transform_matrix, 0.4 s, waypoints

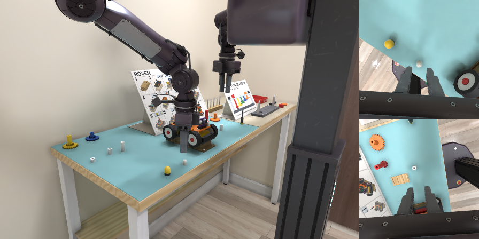R 291 -200 194, 0 1 -100, -99 17 0, 21. L 226 155 65, 0 0 -100, 53 -85 1, 28. Base. Camera -200 694 364, 61 -74 -29, -77 -64 1
right matrix: -0.169 -0.986 0.000 0.291 -0.985 0.169 0.008 -0.200 -0.008 0.001 -1.000 0.194; gripper: 0.021
left matrix: 0.848 0.529 0.004 0.226 0.529 -0.848 -0.003 0.155 0.002 0.005 -1.000 0.065; gripper: 0.028
base: 0.000 0.000 0.000

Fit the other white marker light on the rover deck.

right matrix: -0.172 -0.985 -0.002 0.296 -0.985 0.172 0.000 -0.220 0.001 0.002 -1.000 0.182
left matrix: 0.849 0.528 0.004 0.226 0.528 -0.849 -0.005 0.155 0.001 0.006 -1.000 0.065
base: 0.000 0.000 -0.001
